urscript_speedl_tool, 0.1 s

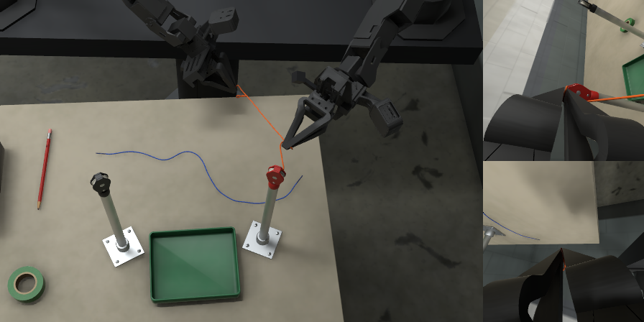R 30 1092 708, 69 64 -34, 15 33 93, 2. L 110 855 459, -61 15 -78, 4 99 16, 2. Camera 1178, 4 89 45, 100 -4 0

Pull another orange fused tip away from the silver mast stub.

speedl(in_tool([0.000, 0.000, 0.000, 0.00, 0.00, 0.00]), a=5) # right
rq_move(251) # right
speedl(in_tool([0.000, 0.000, 0.000, 0.00, 0.00, 0.00]), a=5) # left
rq_move(251) # left
